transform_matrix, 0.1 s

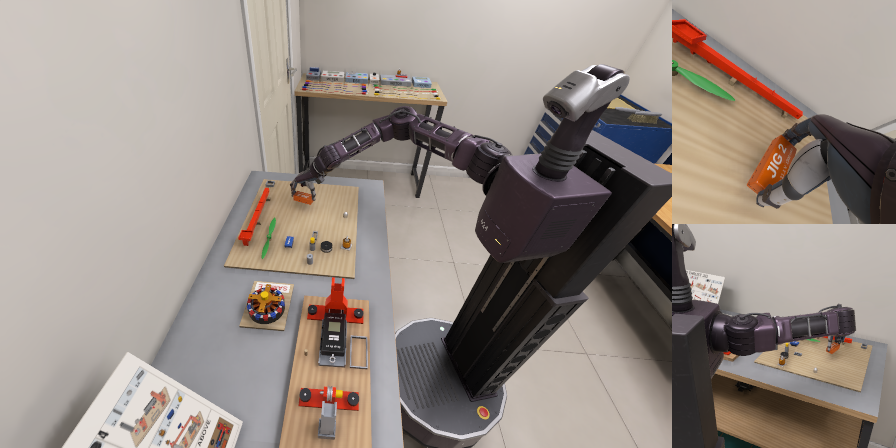R 551 -459 918, 0 0 -100, 86 -52 0, 67, tips 13 0 105, 20 80 107, 5 79 105, -8 34 48, -18 34 43. Base. Camera 641 480 1614, -17 -73 -66, -98 19 4
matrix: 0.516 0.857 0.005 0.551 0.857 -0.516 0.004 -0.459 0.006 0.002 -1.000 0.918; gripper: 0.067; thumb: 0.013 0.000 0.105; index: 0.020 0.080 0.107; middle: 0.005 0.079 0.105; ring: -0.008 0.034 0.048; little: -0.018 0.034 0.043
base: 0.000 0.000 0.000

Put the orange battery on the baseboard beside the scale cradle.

matrix: 0.515 0.857 0.005 0.551 0.857 -0.515 0.004 -0.458 0.006 0.002 -1.000 0.926; gripper: 0.053; thumb: 0.013 0.019 0.105; index: 0.020 0.074 0.108; middle: 0.005 0.065 0.104; little: -0.018 0.035 0.043
